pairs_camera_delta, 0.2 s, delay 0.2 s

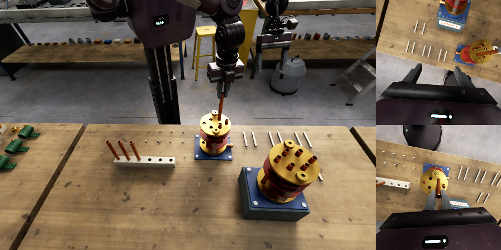R 127 -114 663, 4 67 74, 98 -18 11, 13. L 321 -220 698, 9 90 42, -99 12 -5, 82. Base. Camera 736, -4 -67 -75

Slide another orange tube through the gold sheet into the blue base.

R: position x=+3 y=+39 z=+43 rotation rx=+0.0 ry=-0.1 rz=+0.0 grip=-13 | L: position x=+0 y=+0 z=+0 | base forward=+0 left=+0 turn_left=+0.0
